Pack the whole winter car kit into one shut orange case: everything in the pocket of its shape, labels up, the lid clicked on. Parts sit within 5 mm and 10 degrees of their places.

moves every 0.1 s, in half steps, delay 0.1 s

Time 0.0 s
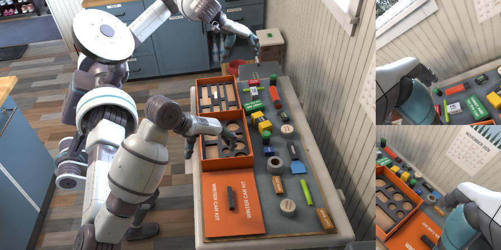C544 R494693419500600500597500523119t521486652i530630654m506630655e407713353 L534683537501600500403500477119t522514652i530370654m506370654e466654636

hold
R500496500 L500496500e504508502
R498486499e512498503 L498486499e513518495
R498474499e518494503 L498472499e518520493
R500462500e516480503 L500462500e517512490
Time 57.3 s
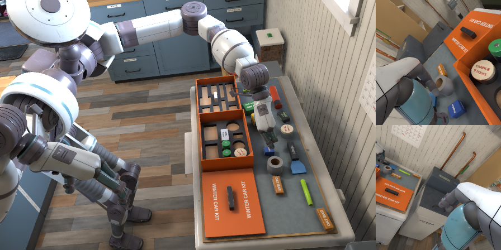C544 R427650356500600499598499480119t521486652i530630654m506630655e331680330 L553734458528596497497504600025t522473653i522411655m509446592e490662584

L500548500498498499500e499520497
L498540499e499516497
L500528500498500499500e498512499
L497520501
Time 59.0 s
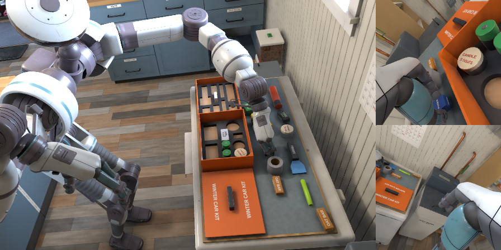C544 R427650356500600499598500480119t521486652i530630654m506630655e331679330 L553745458528596496496505600013t521466653i523420655m509446592e490666584

Lt500498500i500502500
Lt501495499i501505499m500500498
Lt501492498i501508498m500501496
hold
L500498500t501490498i501510498m500500496
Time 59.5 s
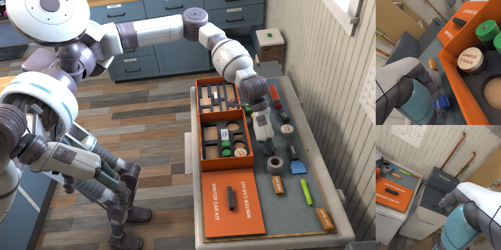C544 R427650356500600499598500480119t521486652i530630654m506630655e331679330 L553745458528596496496505600011t521464653i523421655m509447589e490666584

L500484500m500500496
L500466500m500500496
L496446505m500500496
L487432510503500499500e497458516
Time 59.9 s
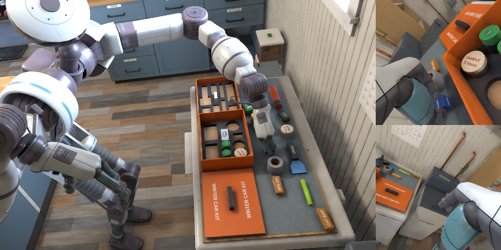C544 R427650356500600499598500480119t521486652i530630654m506630655e331679330 L552738458528596496496505600010t521464653i523421655m509446584e489663585

L474422521505500498500m500500496e492444529
L455422533508500497500e486442542
L440432548509500493500e478446556
L427450558511500494500m500499498e472446560
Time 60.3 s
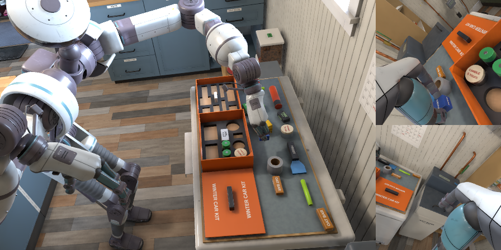C544 R427651356500600500598500480119t521486652i530630654m506630655e331680330 L544723465531595501496500600010t521464653i523421655m509446581e486652594

L421466564512500492500
L418488565514500493500
L431518555513500495500m500499499
L451536538508500497500
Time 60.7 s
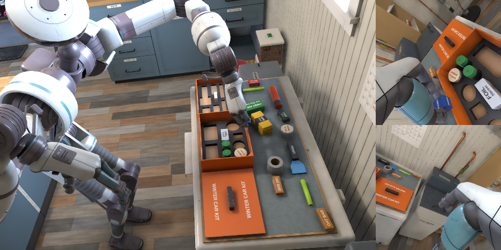C544 R426650356500600500598499480119t521486652i530630654m506630655e331680330 L528719478537593509496492600011t521464653i523421655m509445579e480646607

L474558521504500500500e495514511
L489568511
L497560501502500501500
L500544500
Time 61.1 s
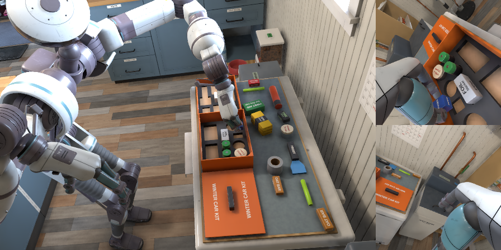C544 R427650356500600499598500480119t521486652i530630654m506630655e331680330 L524732481537592511496490599011t521464653i523421655m509444579e479651608

L500524500
hold
hold
hold
L500512500498498499500
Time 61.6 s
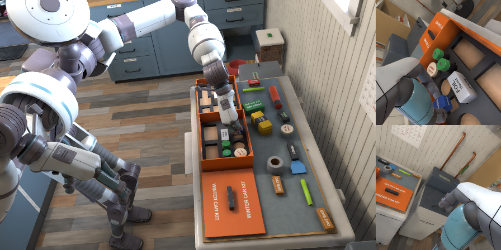C544 R427650356500600499598500480119t521486652i530630654m506630655e331679330 L524735481537592511496490599011t521464653i523421655m509444579e480652608

L498522499
L500522500498498499500
L500512500
L497506497
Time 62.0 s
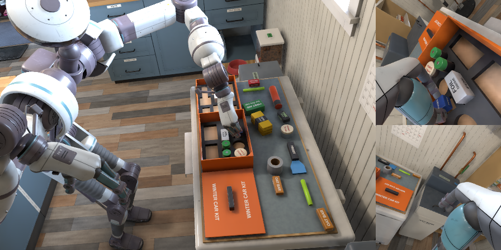C544 R427650356500600499598500480119t521486652i530630654m506630655e331680330 L524739481537592510495491599011t521464653i523421655m509444579e480655608

L493502495
L496504498491500505500
L502506505482500512500
L506510511478500515500e482514532
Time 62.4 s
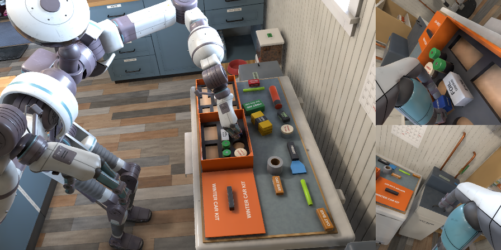C544 R427651356500600500598500480119t521486652i530630654m506630655e331680330 L523739481535593507495495600011t521465653i523421655m509444579e478657610

L509510510479500513500e485512526
L506508507487500510500
L502506501t503490498
hold
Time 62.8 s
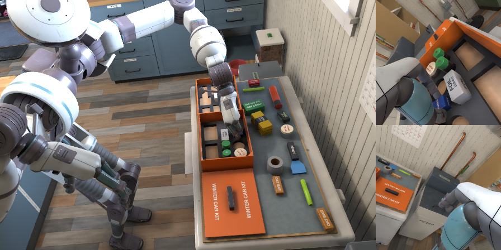C544 R427650356500600499598500480119t521486652i530630654m506630655e331680330 L524741482527596495495506600011t521465653i523421655m509444579e476659614

hold
L502502501
L502502501498500499500
hold
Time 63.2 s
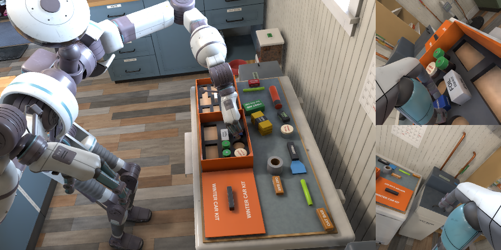C544 R427650356500600499598500480119t521486652i530630654m506630655e331680330 L524741482527596496495506600011t522464653i523421655m509444579e476659614

hold
Lt501493498i501507498
Lt500498499i500502499
Lt500501500i500499500
hold
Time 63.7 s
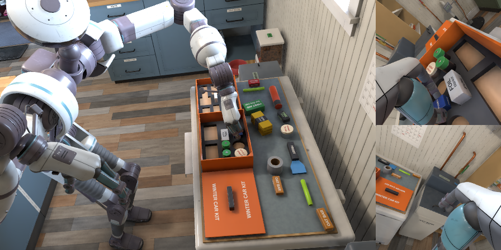C544 R427650356500600499598500480119t521486652i530630654m506630655e331680330 L524741482528596495495507600012t522465653i523420655m509444579e476659614

Lt500501500
Lt501502500i500499500
Lt501504500i500497500
Lt501508500i499493499m500501504
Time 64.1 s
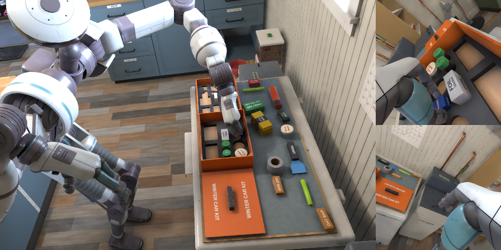C544 R427650356500600499598500480119t521486652i530630654m506630655e331680330 L524741482528596495495507600014t521466653i523419655m509444579e476659614

Lm500500507
Lt500507501i499497500m500499509
L499500502t500505501m500500508
L500490500t499502500i500501500m499501506
